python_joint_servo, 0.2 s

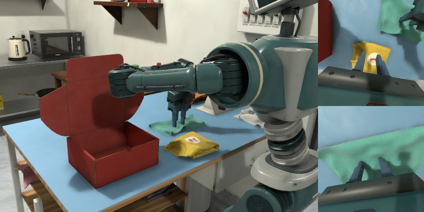R joints 71 13 -90 66 -105 79 -126, 527 -54 14, 0 1 -100, -1 -100 -1, 43. L joints 79 38 -88 124 73 -86 86, 375 91 134, 14 -8 -99, 0 -100 8, 30. Torso joints 410. Base. Camera -428 869 570, 72 -60 -33, -63 -78 3
right.servo_j([1.238, 0.232, -1.565, 1.149, -1.838, 1.371, -2.194])
right.gripper.move(0.043)
left.servo_j([1.381, 0.666, -1.531, 2.158, 1.270, -1.496, 1.497])
left.gripper.move(0.030)
torso.move(0.410)
base.move(0.000, 0.000, 0.000)

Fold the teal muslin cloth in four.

right.servo_j([1.245, 0.239, -1.563, 1.162, -1.834, 1.378, -2.189])
right.gripper.move(0.050)
